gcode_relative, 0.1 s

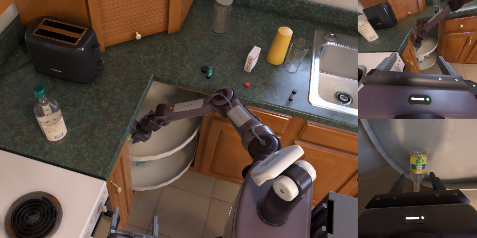R 637 -436 92, 58 2 -82, -82 0 -58, 66. L 408 46 462, 26 -91 -31, -94 -17 -29, 110. Camera 237 407 1494, 12 -59 -80, -96 -28 6

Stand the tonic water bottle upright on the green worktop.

T1 G91 G1 X1.5 Y2.8 Z-0.8 A1.0 B0.1 C-1.2 S65.5
T2 G91 G1 X0.0 Y-0.1 Z0.0
